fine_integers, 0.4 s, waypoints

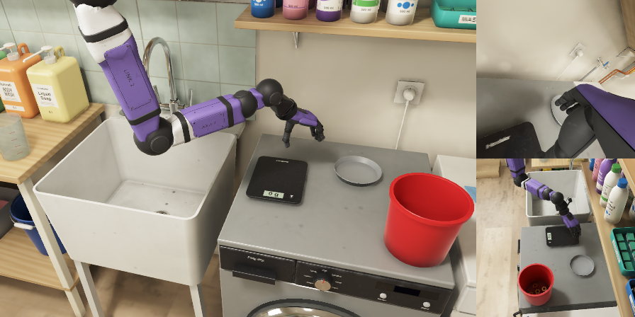R 380 361 982, 4 7 -100, 78 62 7, 84, tips 15 -2 122, 21 97 121, 4 97 123, -12 97 120, -28 96 101. Camera 476 -692 1651, -23 78 -58, 96 26 -2
37981,36126,98230,13665,28207,1246,8382,1487,-194,12220,2124,9661,12098,398,9716,12301,-1248,9699,11985,-2842,9647,10106

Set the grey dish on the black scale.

46098,36014,96278,13906,26670,3582,5275,1491,1233,12211,2123,8106,12323,400,7799,12304,-1246,8093,11982,-2719,8374,10587
